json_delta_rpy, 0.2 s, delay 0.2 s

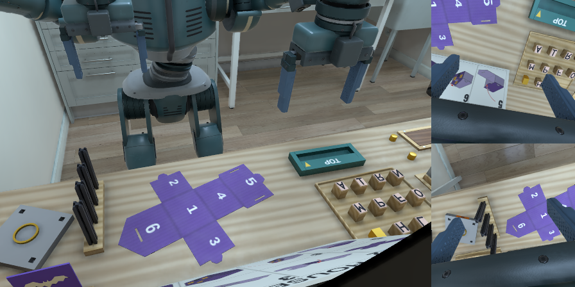R 323 -140 260, 0 0 -100, 0 100 0, 110. L 522 187 263, 0 0 -100, 0 100 0, 110. Base. Camera 886 -95 515, -74 22 -64, 27 96 2

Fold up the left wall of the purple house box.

{"right": {"position": {"x": 7.9, "y": 4.9, "z": -10.0}, "rotation": {"roll": -0.2, "pitch": -0.6, "yaw": -5.1}, "grip": 0.97}, "left": {"position": {"x": -3.8, "y": -13.1, "z": -11.0}, "rotation": {"roll": -2.2, "pitch": 2.0, "yaw": 6.8}, "grip": 0.69}, "base": {"forward": 0.4, "left": 0.0, "turn_left": 0.0}}
